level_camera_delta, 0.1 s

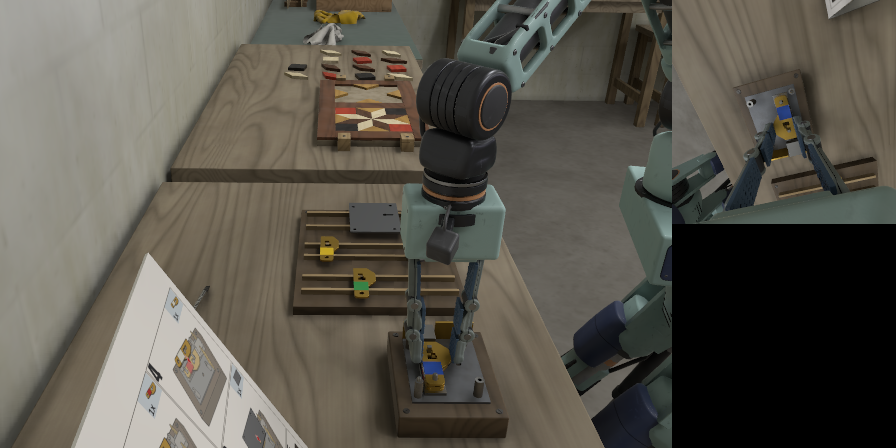R 120 455 603, 0 100 0, -100 0 -1, 32. Base. Camera 520, 1 46 89, 100 -1 0

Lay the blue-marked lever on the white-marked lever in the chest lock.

R500500500500499501513
